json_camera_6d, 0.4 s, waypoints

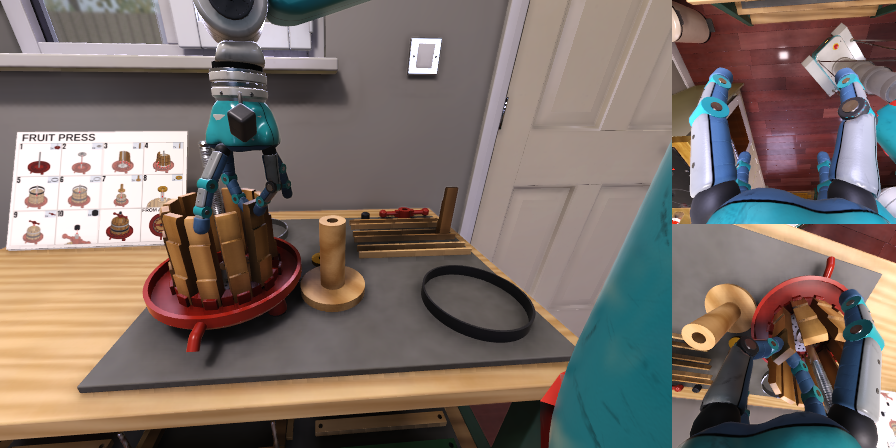R -112 -24 340, -3 92 39, -89 -20 41, 5, tips 0 -10 122, 76 0 121, 0 9 122, -76 0 122. L -441 -69 -105, 0 91 41, 70 -29 66, 126, tips 0 73 123, 73 0 123, 0 -73 123, -73 0 123. Base. Head -46 24. Camera 298, 0 -91 -41
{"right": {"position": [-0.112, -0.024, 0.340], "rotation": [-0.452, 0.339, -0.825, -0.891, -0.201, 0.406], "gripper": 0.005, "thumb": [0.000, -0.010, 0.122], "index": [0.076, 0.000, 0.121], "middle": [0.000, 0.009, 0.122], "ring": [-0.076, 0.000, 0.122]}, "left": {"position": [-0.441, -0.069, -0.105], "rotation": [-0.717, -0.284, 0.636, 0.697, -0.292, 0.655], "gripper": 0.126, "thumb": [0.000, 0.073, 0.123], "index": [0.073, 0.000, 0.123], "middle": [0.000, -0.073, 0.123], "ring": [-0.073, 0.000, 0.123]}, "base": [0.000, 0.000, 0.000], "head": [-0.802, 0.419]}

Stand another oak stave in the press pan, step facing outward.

{"right": {"position": [-0.117, -0.017, 0.342], "rotation": [-0.454, 0.360, -0.815, -0.891, -0.184, 0.415], "gripper": 0.000, "thumb": [0.000, 0.010, 0.108], "index": [0.076, 0.000, 0.121], "middle": [0.000, -0.019, 0.100], "ring": [-0.075, 0.000, 0.122]}, "left": {"position": [-0.441, -0.069, -0.105], "rotation": [-0.717, -0.284, 0.636, 0.697, -0.292, 0.655], "gripper": 0.126, "thumb": [0.000, 0.073, 0.123], "index": [0.073, 0.000, 0.123], "middle": [0.000, -0.073, 0.123], "ring": [-0.073, 0.000, 0.123]}, "base": [0.000, 0.000, 0.000], "head": [-0.801, 0.419]}
